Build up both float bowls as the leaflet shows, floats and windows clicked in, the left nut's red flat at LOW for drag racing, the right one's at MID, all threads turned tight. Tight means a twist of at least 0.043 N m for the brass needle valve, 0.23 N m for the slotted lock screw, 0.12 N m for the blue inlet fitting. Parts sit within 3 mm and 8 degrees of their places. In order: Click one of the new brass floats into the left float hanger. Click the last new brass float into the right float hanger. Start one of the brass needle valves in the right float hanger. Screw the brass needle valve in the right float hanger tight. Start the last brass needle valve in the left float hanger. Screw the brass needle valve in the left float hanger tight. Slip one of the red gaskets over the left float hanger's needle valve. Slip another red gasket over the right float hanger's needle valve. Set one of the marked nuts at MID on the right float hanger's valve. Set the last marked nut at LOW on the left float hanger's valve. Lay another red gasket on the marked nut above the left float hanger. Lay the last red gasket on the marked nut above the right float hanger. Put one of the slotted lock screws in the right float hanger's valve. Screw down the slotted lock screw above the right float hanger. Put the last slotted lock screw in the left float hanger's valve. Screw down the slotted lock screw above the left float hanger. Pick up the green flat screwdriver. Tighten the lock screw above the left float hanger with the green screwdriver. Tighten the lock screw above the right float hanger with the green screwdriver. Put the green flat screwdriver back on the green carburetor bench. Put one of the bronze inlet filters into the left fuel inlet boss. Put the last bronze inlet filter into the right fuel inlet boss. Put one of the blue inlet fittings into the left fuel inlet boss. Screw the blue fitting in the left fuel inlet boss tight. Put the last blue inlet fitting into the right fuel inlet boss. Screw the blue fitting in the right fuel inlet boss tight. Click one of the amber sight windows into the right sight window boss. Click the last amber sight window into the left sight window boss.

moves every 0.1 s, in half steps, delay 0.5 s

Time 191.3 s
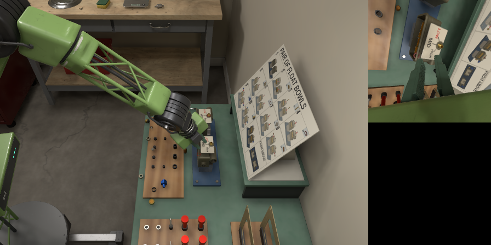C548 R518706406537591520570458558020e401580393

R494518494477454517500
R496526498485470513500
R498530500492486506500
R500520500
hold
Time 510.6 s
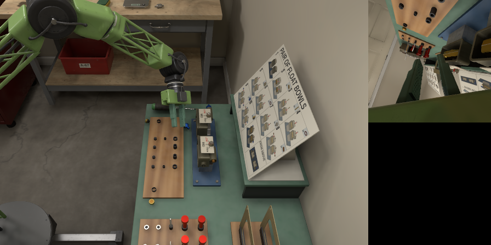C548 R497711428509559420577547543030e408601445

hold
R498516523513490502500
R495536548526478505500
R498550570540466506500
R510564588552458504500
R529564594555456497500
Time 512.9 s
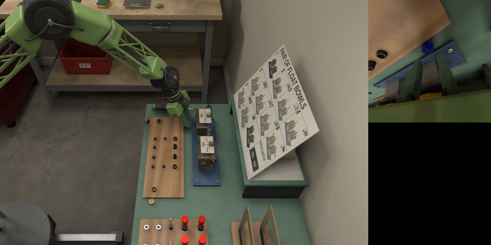C548 R508740460540590483540500592030e408600442

R500514500
R500512500
R500508500
hold
hold
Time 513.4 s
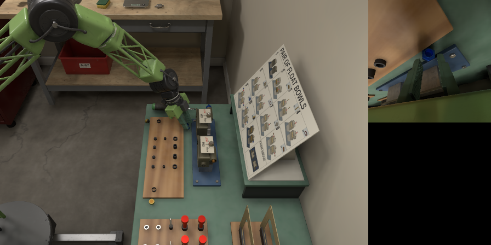C548 R508744460542588480544500590030e409603444

R500502500498500500486
hold
hold
hold
hold
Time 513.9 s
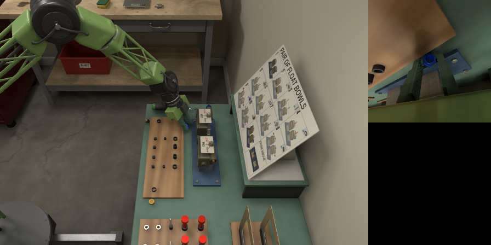C548 R508747460543588480544500590030e410605444

hold
R502498500
R502496500500500500510
R500498500500500500503
hold
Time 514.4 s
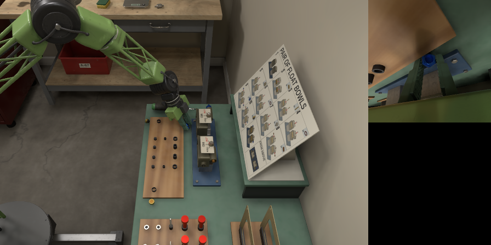C548 R508747460542588479544500590026e410605445

hold
hold
hold
hold
hold
hold
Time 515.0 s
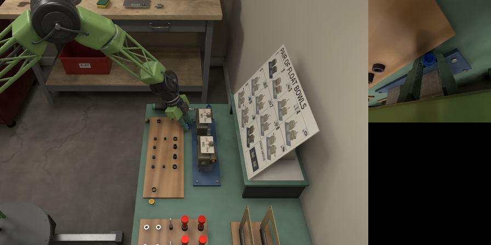C548 R508747460542588479544500590029e410605445

R500484500
R500470500
R500468500
R500476500
R500486500
hold
R500502500
hold
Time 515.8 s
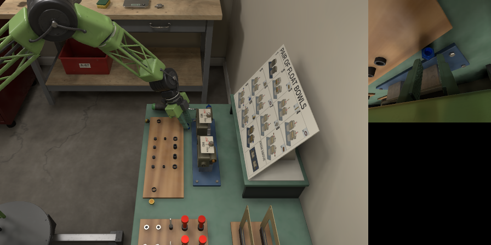C548 R508742460542588479544500590029e409603444

R500502500
R500514500502498502500
R500526500
R502524498
R500518502
R500514500
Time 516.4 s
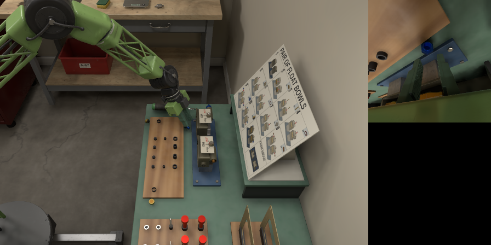C548 R508740460542588479544500590029e407600444

R500516500
hold
hold
R500502500500500500486
hold
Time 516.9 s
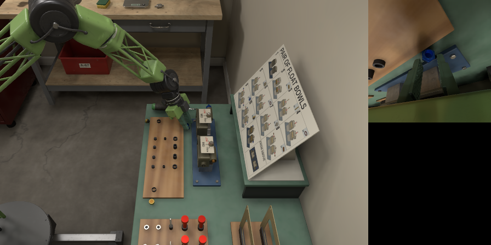C548 R509745460542589480543500590029e409603444

hold
hold
hold
hold
R500500500
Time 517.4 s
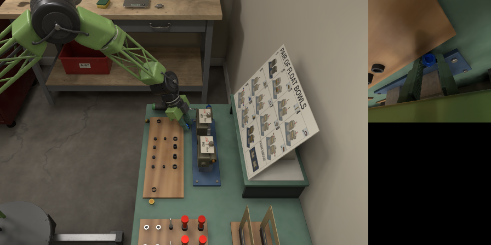C548 R508747460542589480543500590027e410605444

R500498500500500502510
R500498500500500502504
hold
hold
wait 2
R500484500
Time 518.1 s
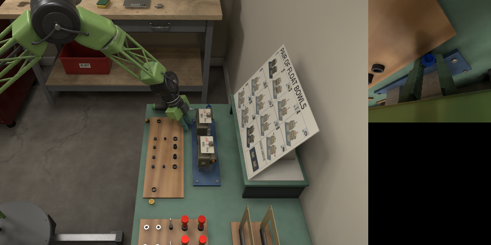C548 R508747460542589480543500590027e410605444

R500470500
R500468500
R500476500
R500486500
hold
hold
